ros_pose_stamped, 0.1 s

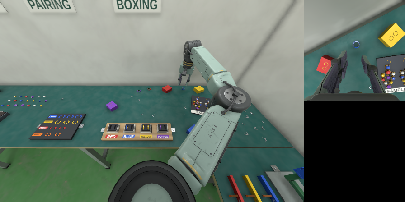R 852 -230 80, 10 -4 -99, -45 -89 -1, 37. Base. Head 0 45. Camera 237 0 506, 71 0 -71, 0 -100 0
pose: {position: {x: 0.8521, y: -0.2299, z: 0.0804}, orientation: {x: 0.971, y: -0.231, z: 0.053, w: 0.009}}
gripper: {position: 0.0374}
base: {forward: 0.0000, left: 0.0000, turn_left: 0.000}
head: {pan: -0.002, tilt: 0.785}

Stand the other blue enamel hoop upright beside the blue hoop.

pose: {position: {x: 0.8791, y: -0.2480, z: 0.0704}, orientation: {x: 0.982, y: -0.175, z: 0.068, w: 0.012}}
base: {forward: -0.0001, left: 0.0000, turn_left: 0.000}
